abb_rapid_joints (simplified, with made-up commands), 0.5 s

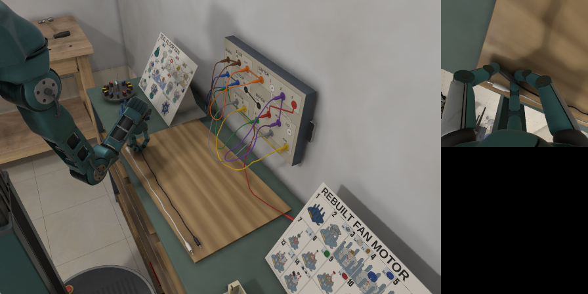R joints -34 9 106 34 -90 129, 359 265 876, 0 3 -100, 5 -100 -3, 21, tips 0 -39 154, 8 5 153, -7 4 153. Torso joints 724. Base. Camera 121 -834 1766, 38 67 -63, 88 -48 2
MoveAbsJ [-33.8,8.9,105.9,34.5,-90.1,128.8], v10, fine, tool0;
g_MoveTo 21.4;
Set_thumb [0.0,-39.5,154.2];
Set_index [8.0,4.6,152.8];
Set_middle [-7.2,4.2,153.0];
Set_torso [724.0];
Set_base [0.0,0.0,0.0];

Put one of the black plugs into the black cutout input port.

MoveAbsJ [-29.3,6.1,106.9,42.5,-86.9,124.5], v80, fine, tool0;
g_MoveTo 18.2;
Set_thumb [0.0,-42.3,148.6];
Set_index [7.2,4.1,152.5];
Set_middle [-2.2,1.2,152.0];
Set_base [0.2,0.0,0.0];
